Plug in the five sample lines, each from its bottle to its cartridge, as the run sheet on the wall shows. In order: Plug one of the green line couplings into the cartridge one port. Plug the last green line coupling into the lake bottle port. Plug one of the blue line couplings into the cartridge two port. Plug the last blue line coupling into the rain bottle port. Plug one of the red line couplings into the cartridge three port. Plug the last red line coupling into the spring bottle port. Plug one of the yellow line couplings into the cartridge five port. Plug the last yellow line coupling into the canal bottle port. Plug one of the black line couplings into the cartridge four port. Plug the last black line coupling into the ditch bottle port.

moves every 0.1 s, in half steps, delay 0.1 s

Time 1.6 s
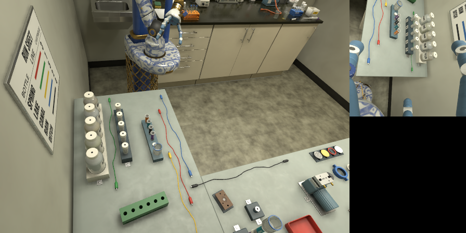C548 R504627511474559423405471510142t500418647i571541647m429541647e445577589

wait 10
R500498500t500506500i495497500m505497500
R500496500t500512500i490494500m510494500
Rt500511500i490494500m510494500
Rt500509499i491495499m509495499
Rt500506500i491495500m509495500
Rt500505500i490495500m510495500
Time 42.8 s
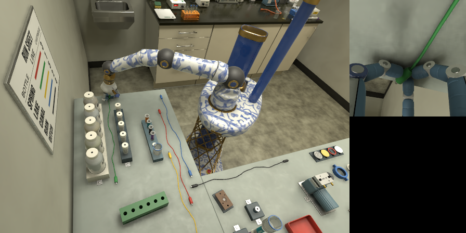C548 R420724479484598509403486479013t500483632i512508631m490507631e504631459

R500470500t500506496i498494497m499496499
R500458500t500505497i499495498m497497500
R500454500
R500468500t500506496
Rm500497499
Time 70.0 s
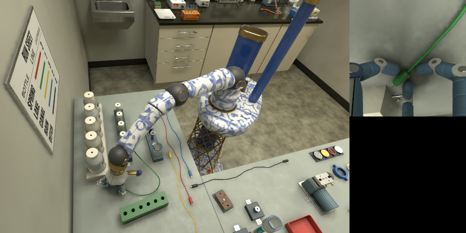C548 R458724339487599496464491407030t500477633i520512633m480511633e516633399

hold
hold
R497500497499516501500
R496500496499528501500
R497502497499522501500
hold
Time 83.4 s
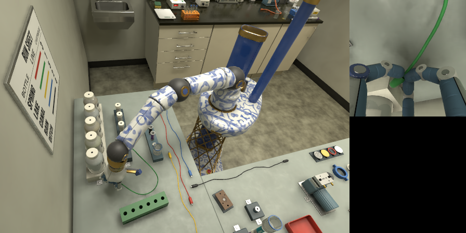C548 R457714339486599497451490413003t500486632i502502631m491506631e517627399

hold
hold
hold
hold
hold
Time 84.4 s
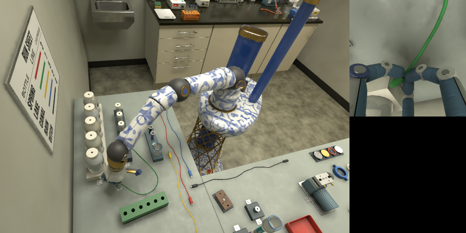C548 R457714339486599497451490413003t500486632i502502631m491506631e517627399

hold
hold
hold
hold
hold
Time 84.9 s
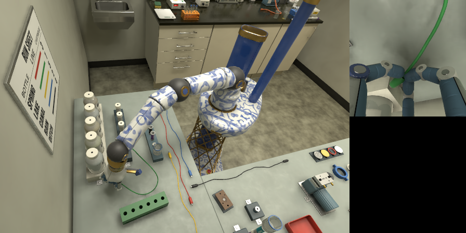C548 R457714339486599497451490413003t500486632i502502631m491506631e517627399

hold
hold
hold
hold
hold
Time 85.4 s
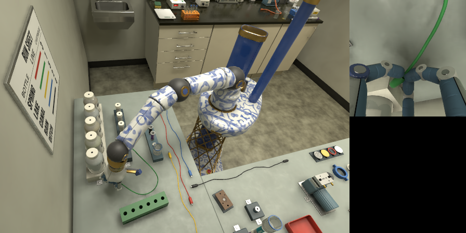C548 R457714339486599497451490413003t500486632i502502631m491506631e517627399

hold
hold
hold
hold
hold
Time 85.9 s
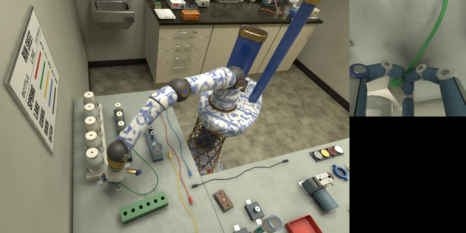C548 R457714339486599497451490413003t500486632i502502631m491506631e517627399

hold
hold
hold
hold
hold
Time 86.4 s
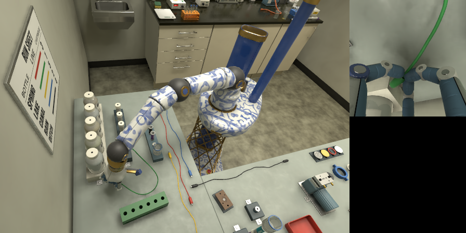C548 R457714339486599497451490413003t500486632i502502631m491506631e517627399

hold
hold
hold
hold
hold
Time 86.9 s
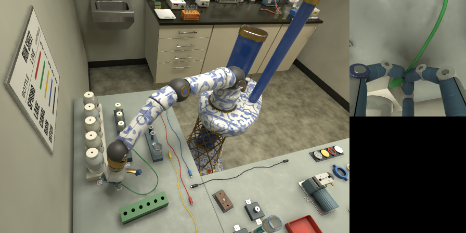C548 R457714339486599497451490413003t500486632i502502631m491506631e517627399

hold
hold
hold
hold
hold
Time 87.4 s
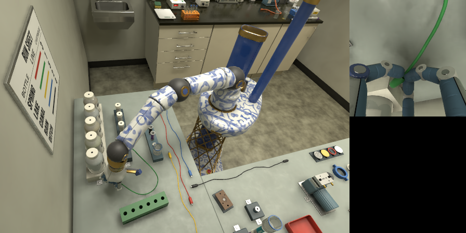C548 R457714339486599497451490413003t500486632i502502631m491506631e517627399

hold
hold
hold
hold
hold
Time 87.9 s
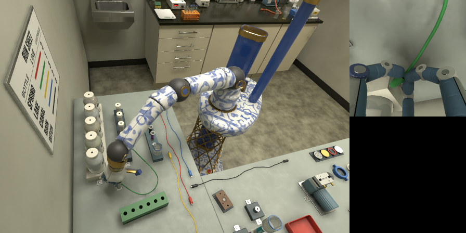C548 R457714339486599497451490413003t500486632i502502631m491506631e517627399

hold
hold
hold
hold
hold
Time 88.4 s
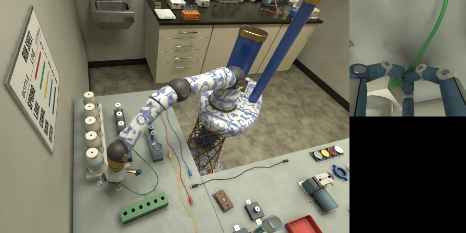C548 R457714339486599497451490413003t500486632i502502631m491506631e517627399

hold
hold
R500492500500502500500
R501460501494514506500
R500426503487526513500
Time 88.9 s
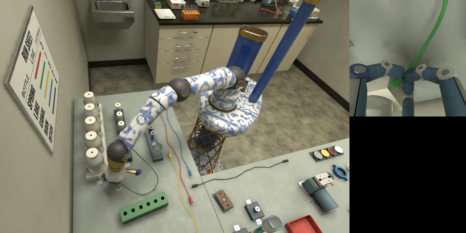C548 R457714339486599497451490413003t500486632i502502631m491506631e517626399

R500410506479538519500m505496497
R500412508473548522500e524388538
R500412508466552520500
R501412507462550519500t500506497i495497496m505496496
R499414507458546515500m506495496
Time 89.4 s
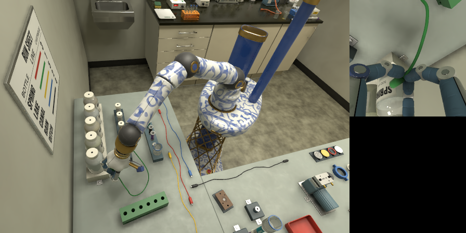C548 R457692339467593485428465440002t500486632i502501631m491506631e522599408

R497416509455544515500t500507496i493496495m507495495
R492418517452544512500
R485422524449542509500
R474434536448540508500t500507496m507494495
R465448547449540506500
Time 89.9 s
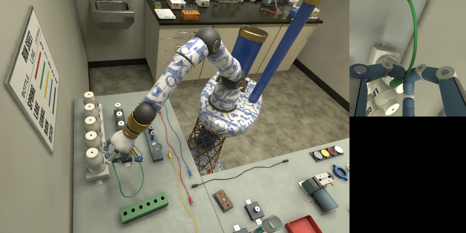C548 R455670342447577466420441492002t500486632i502501631m492506631e537579412

R458468557448540505500
R454484564446538506500
R448492567448540508500
R448494567449540509500
R450494568449540512500
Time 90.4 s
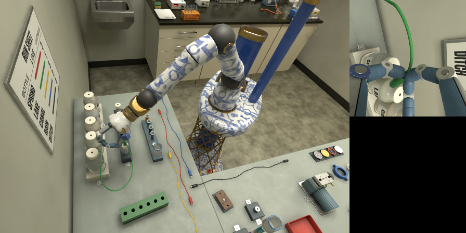C548 R444662357430555455429447547001t500487632i502501631m492506631e546575407

R451492567448540513500
R450496566445534513500
R448502561445528513500e450538499
R459526539463516509500e452546492
R473546513482506504500e459550488
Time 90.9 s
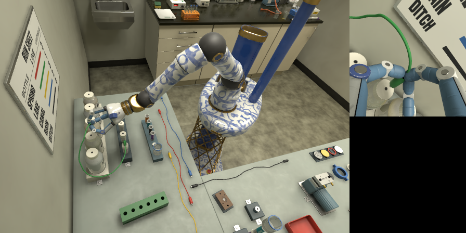C548 R430660374412527461454475585001t500487632i502501631m492506631e538582405

R486536500493502501500t500506497i494497496m506495496
R496514501t500505497i496497497m505496497
Rt500506497i495497496m506495496
R501500499t500507496i494496495m507494495
Ri493496494m508494494
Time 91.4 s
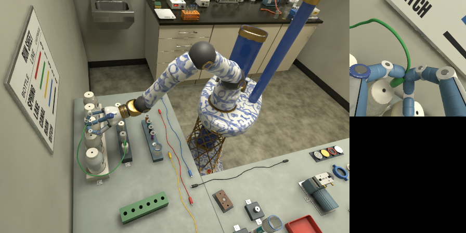C548 R426666376410522461457482589002t500487633i502501631m492507632e533589404

hold
hold
hold
hold
hold
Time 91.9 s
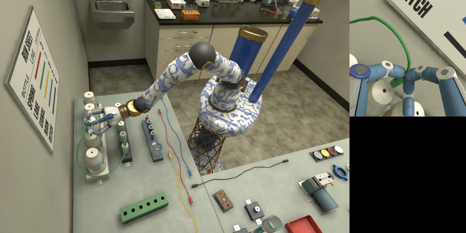C548 R426666376410522461457482589001t500487633i502501631m492506632e533589403

hold
hold
hold
hold
hold
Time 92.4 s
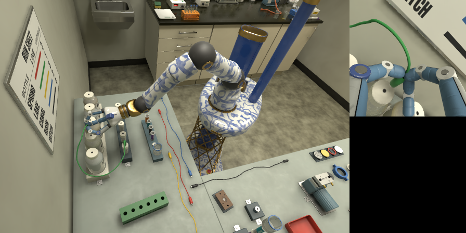C548 R426666376410522461457482589001t500487633i502501631m492506632e533589403

hold
hold
hold
hold
hold
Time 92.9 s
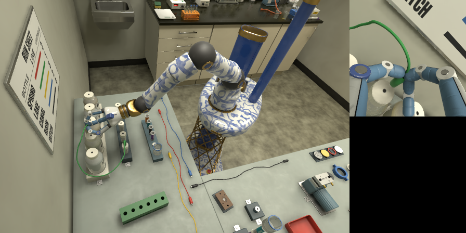C548 R426666376410522461457482589001t500487633i502501631m492506632e533589403

hold
hold
hold
Rt500507495
hold
hold
